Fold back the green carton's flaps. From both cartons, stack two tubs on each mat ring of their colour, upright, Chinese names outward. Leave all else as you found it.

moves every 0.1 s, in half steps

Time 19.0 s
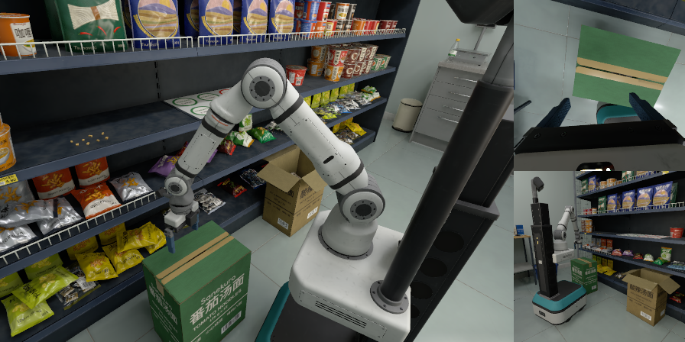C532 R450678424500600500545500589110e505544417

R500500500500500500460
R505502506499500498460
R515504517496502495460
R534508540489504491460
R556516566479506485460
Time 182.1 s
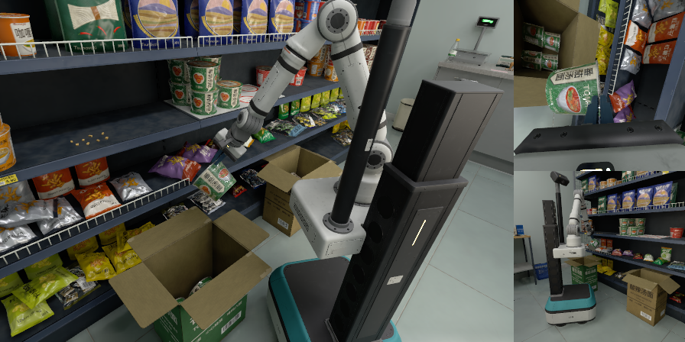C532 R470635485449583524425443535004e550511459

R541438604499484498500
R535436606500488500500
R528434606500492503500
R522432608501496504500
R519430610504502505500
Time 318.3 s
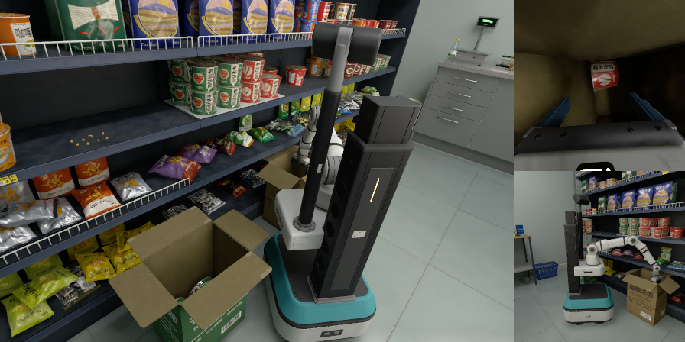C532 R592756666499599512571509430110e591626597

R499614498
R499610498
R500602500
R500582500
R500554497
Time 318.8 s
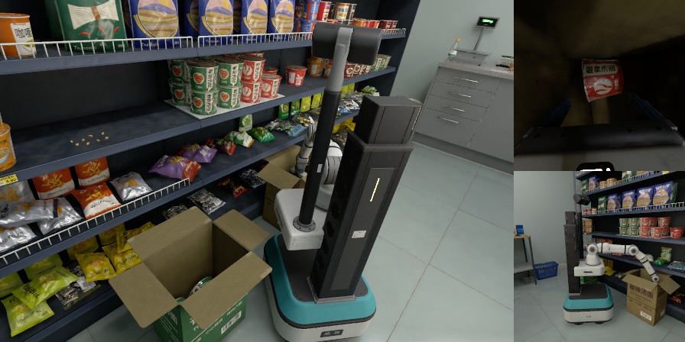C532 R592782666499599512571509430110e591650600

R500526500
R500508500
hold
hold
hold
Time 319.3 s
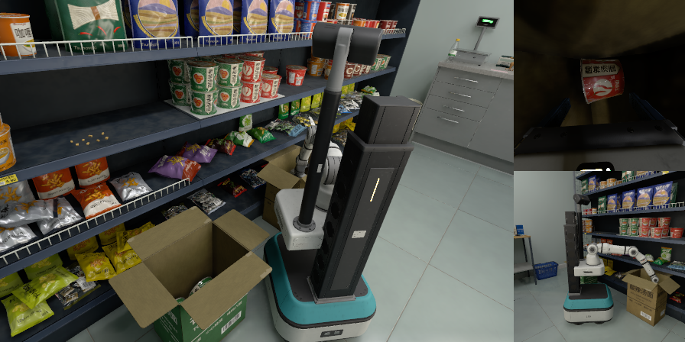C532 R592784666499599513571510430110e591654599

R505510504500498503500
R512524506495496506500
R516542508491494509500
R514550509494494509500
R509550506498496507500
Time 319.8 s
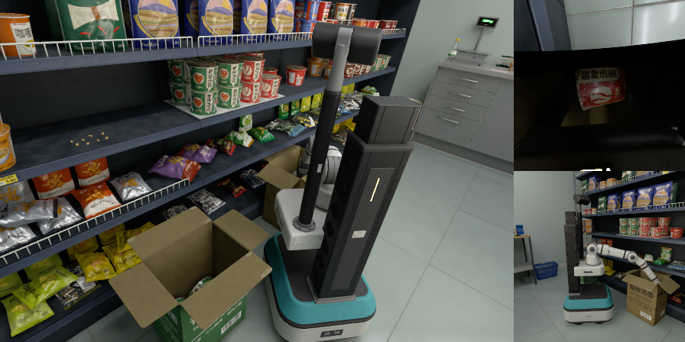C532 R595792668493599508573511432110e595666598

R501544504
R495536504
R497530502
R498518501500500500500
R500510500
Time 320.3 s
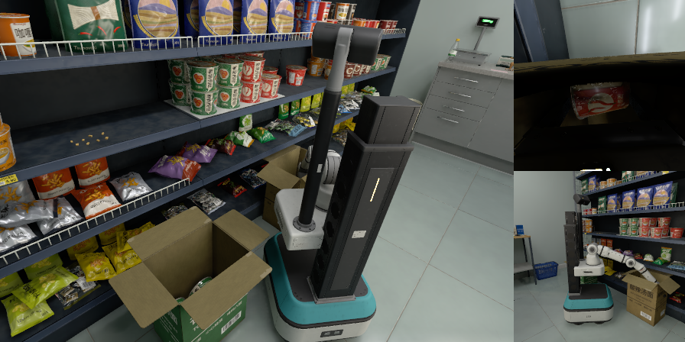C532 R594800668492599508573511433110e595680594

hold
hold
R500498500500500500460
R500498500500500500460
R500498500500500500460
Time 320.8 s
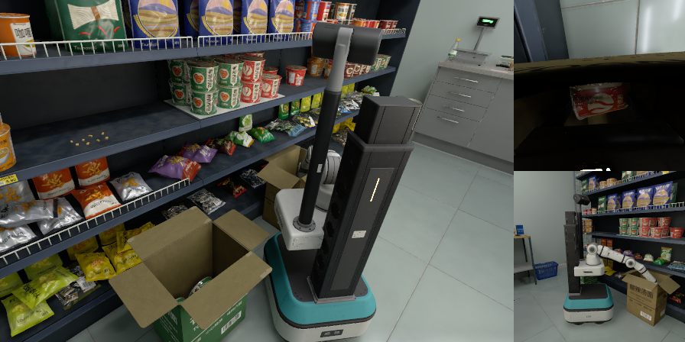C532 R594800668492599508573511433096e595681594

R500498500500500500460
R500500500500500500460
R500500500500500500460
R500500500500500500460
R500500500500500500460
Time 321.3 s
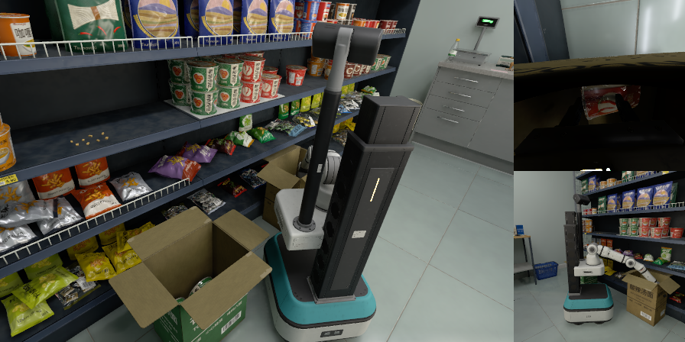C532 R594799669492599507573511433053e595681594

R500502500500500500460
R499506498501500502463
R500510497
hold
hold
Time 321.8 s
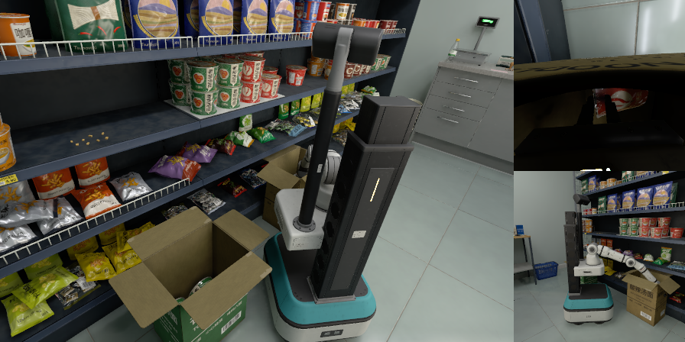C532 R594798669492599507573510433015e595680594

hold
hold
R502512496
R502510496
hold
R501508494
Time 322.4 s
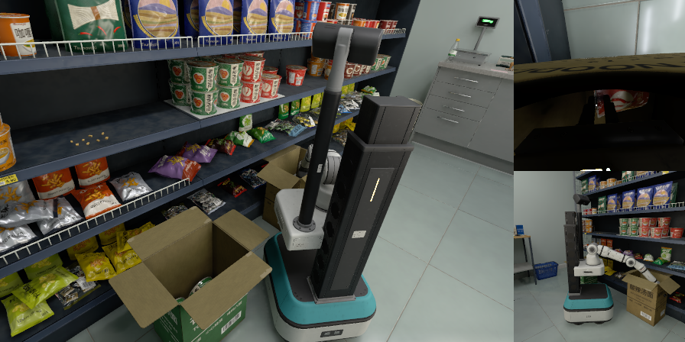C532 R594798669492599508573511433015e595679595

R501506494
R502504496
R502502496
R502502496
R502500496
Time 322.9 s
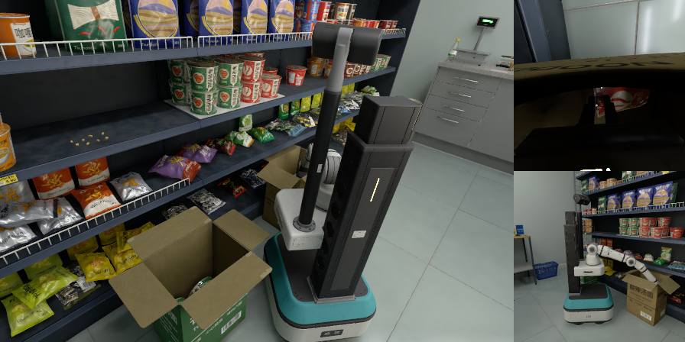C532 R594798669492599508573511433015e595678595

hold
hold
hold
R500506497
R500508497
hold
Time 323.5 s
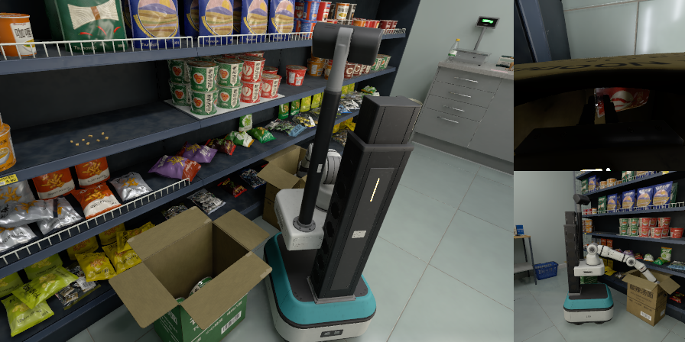C532 R594798669492599508573512433015e595677595

hold
R500506497500500500485
hold
hold
hold
hold
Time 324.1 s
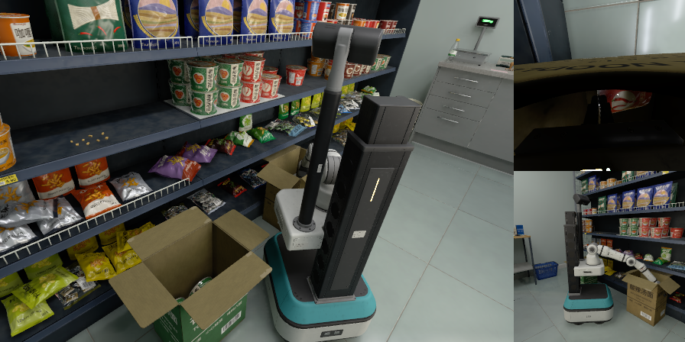C532 R594797669491599508573512433004e595677595

hold
hold
R501512494
hold
hold
R501510494
